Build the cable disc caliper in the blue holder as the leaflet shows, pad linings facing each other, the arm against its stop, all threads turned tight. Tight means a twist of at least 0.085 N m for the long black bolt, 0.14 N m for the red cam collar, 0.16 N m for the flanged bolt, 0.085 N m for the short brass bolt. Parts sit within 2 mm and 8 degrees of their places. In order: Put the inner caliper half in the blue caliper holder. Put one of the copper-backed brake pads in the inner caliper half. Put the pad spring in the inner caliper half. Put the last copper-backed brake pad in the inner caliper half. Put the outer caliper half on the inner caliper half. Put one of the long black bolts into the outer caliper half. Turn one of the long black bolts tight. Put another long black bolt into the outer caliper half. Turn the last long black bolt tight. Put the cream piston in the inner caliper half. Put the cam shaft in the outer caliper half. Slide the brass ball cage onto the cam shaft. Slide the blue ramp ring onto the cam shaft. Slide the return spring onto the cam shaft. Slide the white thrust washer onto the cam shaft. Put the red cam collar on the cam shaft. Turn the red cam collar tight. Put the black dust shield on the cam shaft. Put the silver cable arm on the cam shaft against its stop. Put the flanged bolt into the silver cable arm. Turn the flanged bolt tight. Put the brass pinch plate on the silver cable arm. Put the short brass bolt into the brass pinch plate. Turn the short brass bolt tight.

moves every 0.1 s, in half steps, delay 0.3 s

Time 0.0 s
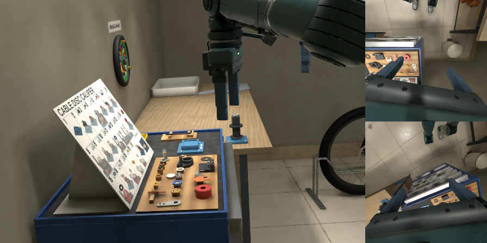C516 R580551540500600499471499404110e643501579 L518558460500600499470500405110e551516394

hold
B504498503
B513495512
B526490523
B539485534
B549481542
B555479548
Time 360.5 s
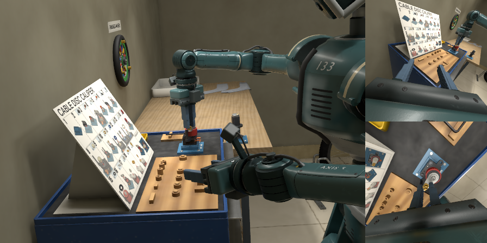C516 R496598582499600499576501566011e561555619 L501586454444521580582500557060e580557355

R500500500500602500500
R501500502500602500500
R501500502500602500500
R502500499500602500500
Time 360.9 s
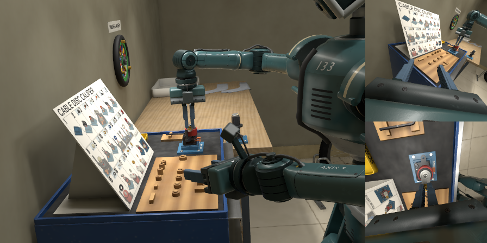C516 R496598582499600500600501496008e562554619 L501586454444521580582500557060e580557355

R502500499500604500500
R502500499500600500500
R500500500500584500500
R500500500500568500500
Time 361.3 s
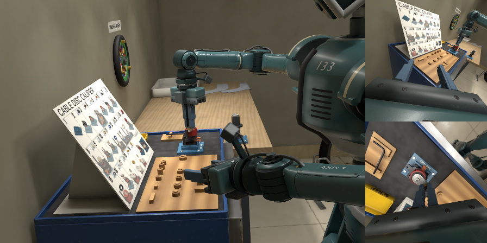C516 R496598582499600500570500429008e562555619 L501586454444521580582500557060e580557355

R500500500500560500500
R500500500500558500500e501494502
R500500500500558500500
R500500500498558501500
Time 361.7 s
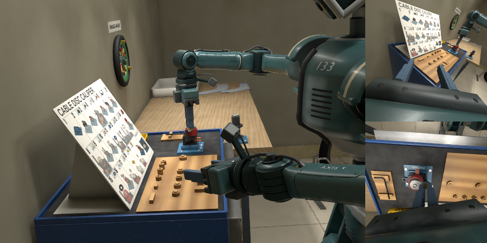C516 R496598582499600500519500402008e562555619 L501586454444521580582500557060e580557355

R500500500498558501500
R500500500500558500500
R500500500500558500500
R500500500500558500500
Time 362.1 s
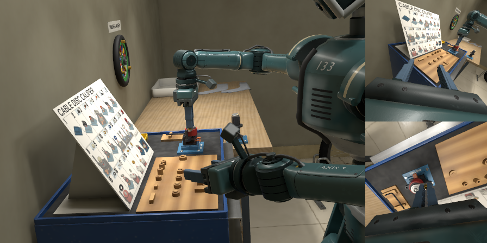C516 R496598582499600499476499403008e562555619 L501586454444521580582500557060e580557355

R500500500500558500500
R500500500500558500500
R500500500500558500500
R500500500500558500500
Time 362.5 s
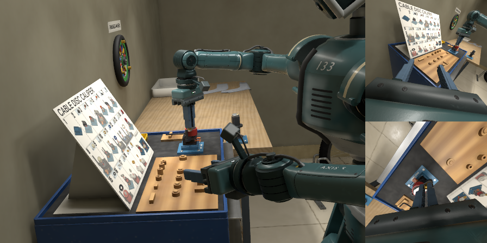C516 R496598582499600500437499422008e562555619 L501586454444521580582500557060e580557355

R500500500500558500500
R500500500500558500500e500494500
R500500500500558500500
R500500500500558500500
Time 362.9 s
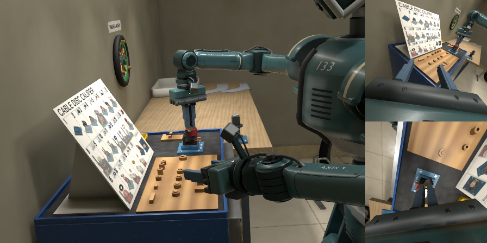C516 R496598581499600500410499456008e562555619 L501586454444521580582500557060e580557355

R500500500500558500500
R500500500500558500500
R500500500500558500500
R500500500500554500500
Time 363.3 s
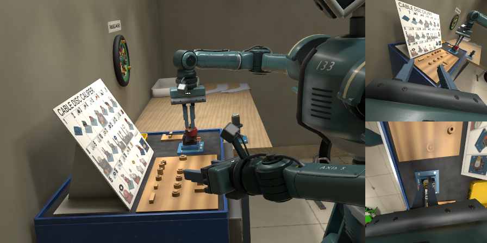C516 R496598581499600500400499497008e562555619 L501586454444521580582500557060e580557355

R502500499499542498500
R500500500500480500500
hold
hold
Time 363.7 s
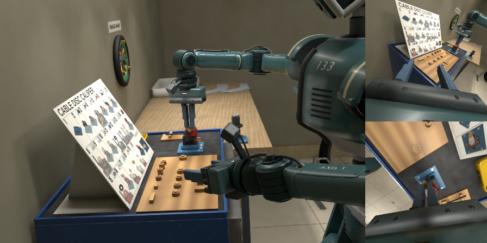C516 R496598581499600500407499537008e561555619 L501586454444521580582500557060e580557355

hold
hold
R498500501500514500500
R497500500500524500500
R498500501500518500500
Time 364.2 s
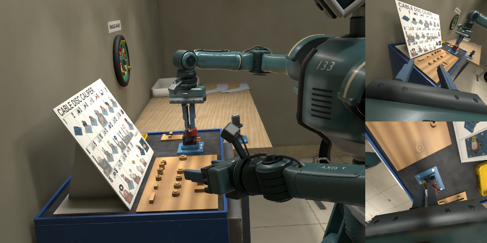C516 R496598581499600500403499525008e561555619 L501586454444521580582500557060e580557355

hold
R500500500500502500500
R500500500
hold
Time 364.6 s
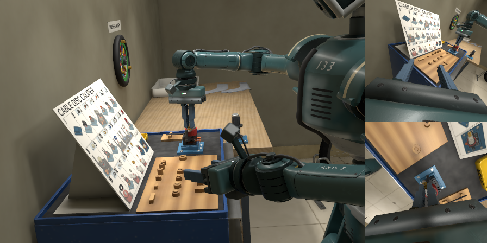C516 R496598581499600500407499535008e561555619 L501586454444521580582500557060e580557355

hold
R500500500500514500500
R498500501500526500500
R498500501500530500500
R500500500500492500500
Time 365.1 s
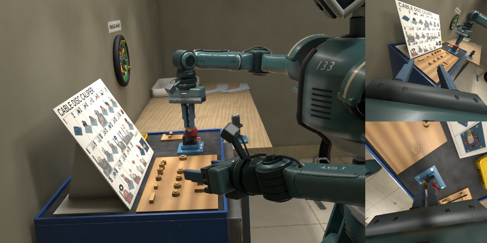C516 R496598581499600500407499536008e561555619 L501586454444521580582500557060e580557355

hold
hold
hold
hold
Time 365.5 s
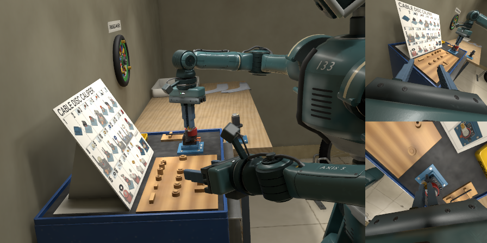C516 R496598581499600499411500545008e561556619 L501586454444521580582500557060e580557355

R500500500500514500500
R500500500500526500500
R500500500500520500500
hold
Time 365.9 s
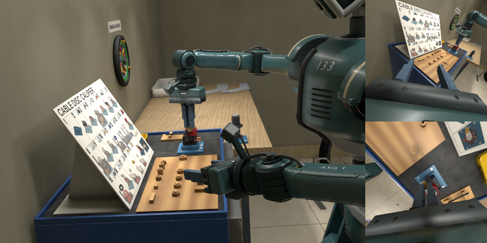C516 R496598581499600499409500542008e561556619 L501586454444521580582500557060e580557355

hold
hold
hold
R500500500500506500500
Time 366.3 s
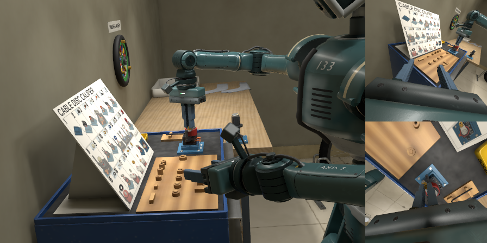C516 R496598581499600499415500552008e561556619 L501586454444521580582500557060e580557355

R500500500500510500500
hold
hold
hold
hold
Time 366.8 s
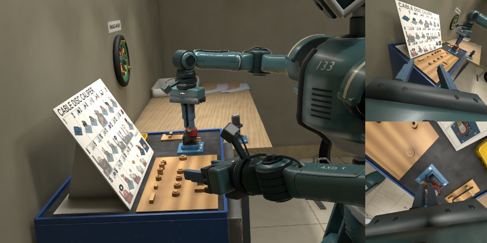C516 R496598581499600499417499555008e561556619 L501586454444521580582500557060e580557355

hold
R500500500500502500510
R500500500500502500508
hold
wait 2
